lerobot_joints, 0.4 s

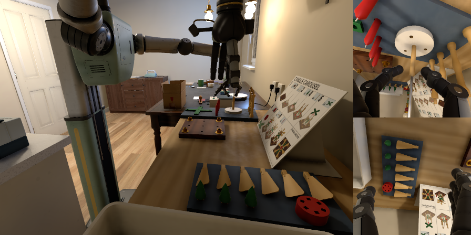R joints -29 135 28 102 -71 35 41, 504 -392 318, 0 0 -100, 0 100 0, 126, tips 0 -75 145, 23 74 147, 0 74 147, -23 74 147. L joints 89 18 -130 21 -61 72 -72, 703 268 133, -3 -58 -82, 100 -2 -2, 30, tips 0 24 145, 23 -102 129, 0 -23 147, -23 -102 129. Torso joints 745. Base. Camera 389 -868 371, -4 95 -32, 100 3 -5
{"right_j1.pos": -28.8, "right_j2.pos": 134.9, "right_j3.pos": 28.2, "right_j4.pos": 102.2, "right_j5.pos": -71.4, "right_j6.pos": 35.2, "right_j7.pos": 40.5, "right_grip.pos": 100, "right_thumb_x.pos": 0.0, "right_thumb_y.pos": -75.3, "right_thumb_z.pos": 145.1, "right_index_x.pos": 23.0, "right_index_y.pos": 73.6, "right_index_z.pos": 146.7, "right_middle_x.pos": 0.0, "right_middle_y.pos": 73.6, "right_middle_z.pos": 146.7, "right_ring_x.pos": -23.0, "right_ring_y.pos": 73.6, "right_ring_z.pos": 146.7, "left_j1.pos": 89.3, "left_j2.pos": 18.5, "left_j3.pos": -130.4, "left_j4.pos": 20.8, "left_j5.pos": -60.7, "left_j6.pos": 72.0, "left_j7.pos": -72.2, "left_grip.pos": 24, "left_thumb_x.pos": 0.0, "left_thumb_y.pos": 24.5, "left_thumb_z.pos": 144.7, "left_index_x.pos": 23.0, "left_index_y.pos": -102.4, "left_index_z.pos": 129.2, "left_middle_x.pos": 0.0, "left_middle_y.pos": -22.9, "left_middle_z.pos": 146.7, "left_ring_x.pos": -23.0, "left_ring_y.pos": -102.4, "left_ring_z.pos": 129.2, "t1.pos": 745.3, "forward.pos": 0.0, "left.pos": 0.0, "turn_left.pos": 0.0}

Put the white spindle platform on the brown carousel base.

{"right_j1.pos": -28.8, "right_j2.pos": 134.9, "right_j3.pos": 28.2, "right_j4.pos": 102.2, "right_j5.pos": -71.4, "right_j6.pos": 35.2, "right_j7.pos": 40.5, "right_grip.pos": 100, "right_thumb_x.pos": 0.0, "right_thumb_y.pos": -75.3, "right_thumb_z.pos": 145.1, "right_index_x.pos": 23.0, "right_index_y.pos": 73.6, "right_index_z.pos": 146.8, "right_middle_x.pos": 0.0, "right_middle_y.pos": 73.6, "right_middle_z.pos": 146.7, "right_ring_x.pos": -23.0, "right_ring_y.pos": 73.6, "right_ring_z.pos": 146.8, "left_j1.pos": 89.4, "left_j2.pos": 18.8, "left_j3.pos": -128.5, "left_j4.pos": 21.3, "left_j5.pos": -63.3, "left_j6.pos": 70.3, "left_j7.pos": -74.3, "left_grip.pos": 24, "left_thumb_x.pos": 0.0, "left_thumb_y.pos": 25.1, "left_thumb_z.pos": 144.7, "left_index_x.pos": 23.0, "left_index_y.pos": -102.9, "left_index_z.pos": 129.1, "left_middle_x.pos": 0.0, "left_middle_y.pos": -23.3, "left_middle_z.pos": 146.8, "left_ring_x.pos": -23.0, "left_ring_y.pos": -102.9, "left_ring_z.pos": 129.1, "t1.pos": 745.3, "forward.pos": 0.0, "left.pos": 0.0, "turn_left.pos": 0.0}
